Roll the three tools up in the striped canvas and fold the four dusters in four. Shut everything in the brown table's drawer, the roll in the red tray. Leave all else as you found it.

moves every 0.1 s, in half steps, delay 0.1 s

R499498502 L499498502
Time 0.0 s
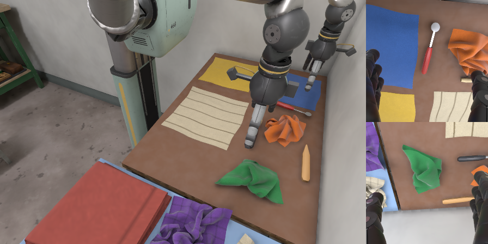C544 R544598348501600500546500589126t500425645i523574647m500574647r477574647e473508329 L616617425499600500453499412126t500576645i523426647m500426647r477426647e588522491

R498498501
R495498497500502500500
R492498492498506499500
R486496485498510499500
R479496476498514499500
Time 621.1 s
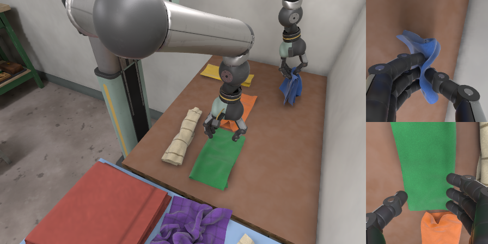C544 R529632369501600500411501546056t500462645i523536647m500536646r477536646e478528327 L609623443534594493583467456000t500506643i523487646m500488648r477487646e575528516

L462538520501500502500e502514508
L462538520501500504500
L464540520501500504500
L464542520499500504500
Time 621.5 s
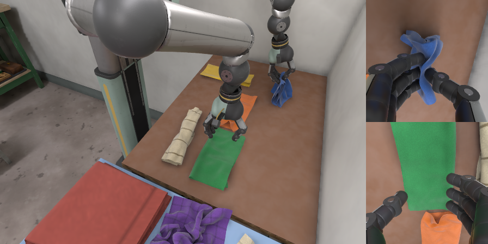C544 R529631369501600500411501546056t500462645i523536647m500536646r477536646e478528327 L601632447532595494584469456000t500506643i523487646m500488648r477487646e575531518

L465540517499500504500
L464540520
L464540520501502502500
L464540520501502504500
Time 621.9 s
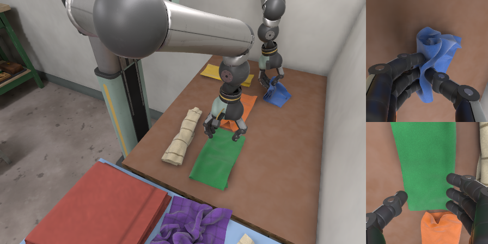C544 R529631369501600500411501546056t500462645i523536647m500536646r477536646e478528327 L593642451529595493585471456000t500506643i523488646m500488648r477487646e576537520

L466538519499500504500
L471530516499500504500
L478520512499500504500
L487510505
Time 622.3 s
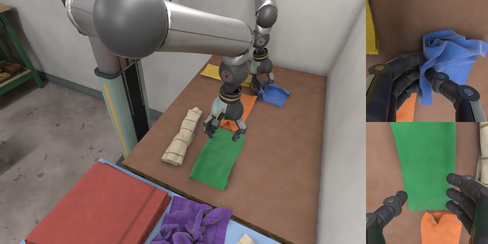C544 R529631369501600500411501546056t500462645i523536647m500536646r477536646e478528327 L587649455526596493586474456000t500506643i523488646m500488648r477487646e576542523

hold
L498498501
hold
Lt500509502i500501500m500500498r500501500
Lt500514502i500497500m500496498r500497500
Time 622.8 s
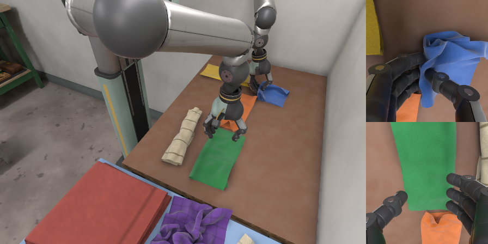C544 R529631369501600500411501546056t500462645i523536647m500536646r477536646e478528327 L586650455525596493586474456000t500506643i523488646m500488648r477487646e576543523

Lt500520502i500494500m500491498r500494500
Lt500515501
Lt500506500i500495500m500495500
hold
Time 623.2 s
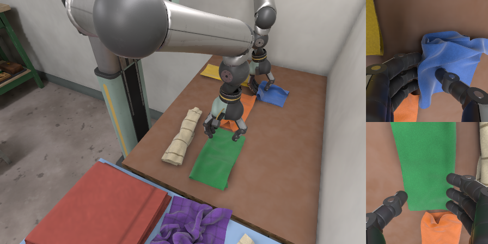C544 R529631369501600500411501546056t500462645i523536647m500536646r477536646e478528327 L586650455525596493586474456024t500522645i523483646m500481646r477483646e576543523

Lt500498500
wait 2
L494498502502500501500e501494489
L490500503505500505500e503492481
L486500502508500508500
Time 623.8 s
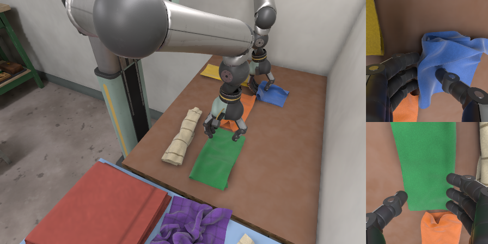C544 R529632369501600500411501546056t500462645i523536647m500536646r477536646e478528327 L585650455525597494586475456023t500521645i523481646m500481646r477481646e576542522

L480500503509500510500
L476502504509500512500
L475502507509500512500
L471500508509498510500
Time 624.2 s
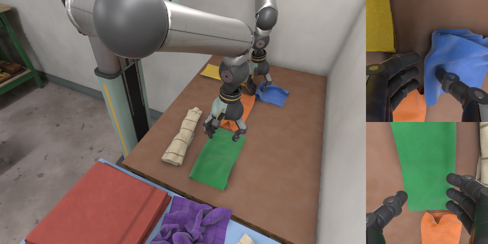C544 R529632369501600500411501546056t500462645i523536647m500536646r477536646e478528327 L582651456518598500587484454023t500521645i523481646m500481646r477481646e576541518

L465498509508500508500
L469494506506504507500
L475486500505508505500
L483474492503510503500
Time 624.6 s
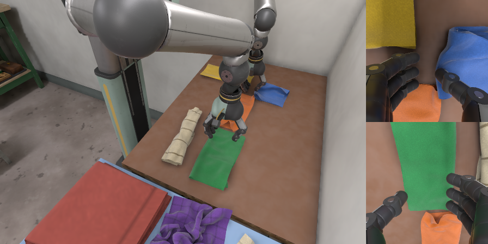C544 R529631369501600500411501546056t500462645i523536647m500536646r477536646e478528327 L575651457511599506588493453023t500521645i523481646m500481646r477481646e577541516

L487464489502512501500
L488460487500512500500
L488464485500512500500
L488474485501514502500
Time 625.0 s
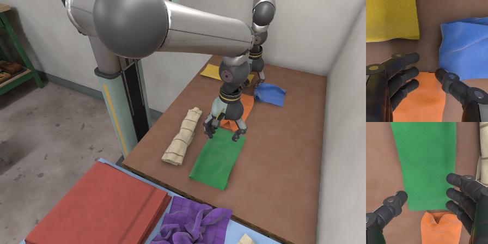C544 R529631369501600500411501546056t500462645i523536647m500536646r477536646e478528327 L572644455510599506584495445023t500521645i523481646m500481646r477481646e577537514

L490486484501514502500
L490490484501514502500
L490492484501516502500
L490492484501516502500
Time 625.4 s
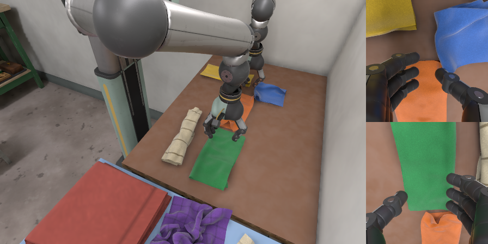C544 R529631369501600500411501546056t500462645i523536647m500536646r477536646e478528327 L570640451510599505577496437023t500521645i523481646m500481646r477481646e577535511

L489492482499514502500e498488484
L489492482499514502500e498488484
L490492484501514502500e500496484
L490492484501514502500
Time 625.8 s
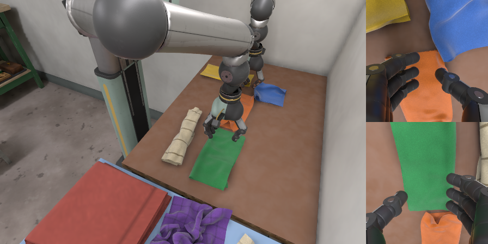C544 R529632369501600500411501546056t500462645i523536647m500536646r477536646e478528327 L568639447508600504569497428023t500521645i523481646m500481646r477481646e576533508

L490496484501516502500
L491496482501516502500
L491494482499514502500
L491494482499514502500
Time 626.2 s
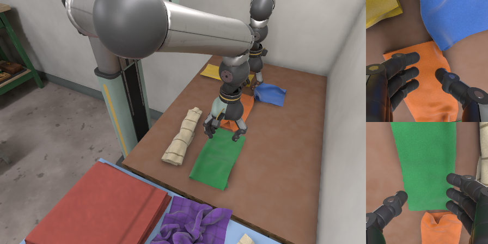C544 R529632369501600500411501546056t500462645i523536647m500536646r477536646e478528327 L566638443507600504560498420023t500521645i523481646m500481646r477481646e576532504

L491494482500514500500
L491496482500514500500
L491496482501514502500
L491496482501516502500
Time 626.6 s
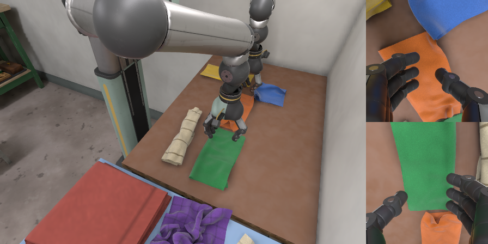C544 R529631369501600500411501546056t500462645i523536647m500536646r477536646e478528327 L565637439507600502552499414023t500521645i523481646m500481646r477481646e576532500

L491496480499516502500
L493498479499514502500
L493498481501514502500
L493498479501514502500
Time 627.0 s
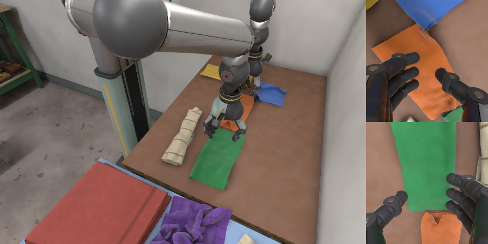C544 R529631369501600500411501546056t500462645i523536647m500536646r477536646e478528327 L563636434505600502542499409023t500521645i523481646m500481646r477481646e576532497

L493498479501514502500
L494498483501512502500
L495498489498508501500
L499498496498504501500
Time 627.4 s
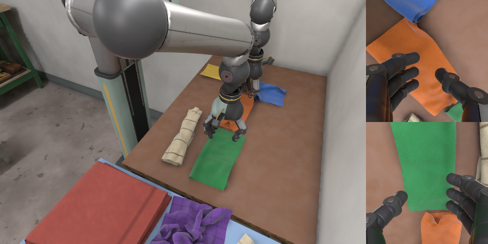C544 R529632369501600500411501546056t500462645i523536647m500536646r477536646e478528327 L562636430504600502532501405023t500521645i523481646m500481646r477481646e575532492

hold
hold
hold
Li500500501m500500501r500499500
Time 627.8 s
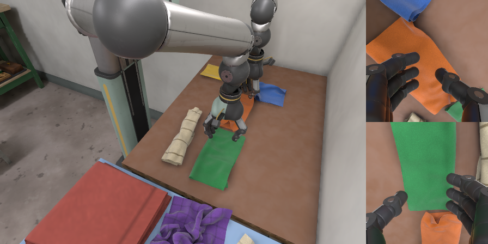C544 R529631369501600500411501546056t500462645i523536647m500536646r477536646e478528327 L562636429503600501530500405023t500521645i523481646m500481646r477481646e575532492

Lt500508503i500488504m500492503r500488503
Lt500522505i500465504m500475505r500461504
Lt500543503i500437494m500457502r500437495
Lt500545499i500431482m500454498r500431482
Lt500538495i500449479m500467495r500450479
